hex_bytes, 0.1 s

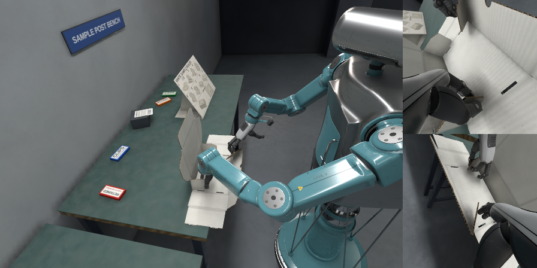R 151 736 827, 24 97 8, -93 25 -28, 96, tips 15 -37 106, 20 130 107, 4 130 108. L -67 775 631, -28 93 -24, -1 -26 -97, 17, tips 26 -48 120, 22 -61 124, 3 -101 126. Base. Camera 1604, -6 61 79, 99 10 0

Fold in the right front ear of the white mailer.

7777C47807947FF7C9000800800800800800800800800800800800800800800800F8E800800800800800800800800800800800800
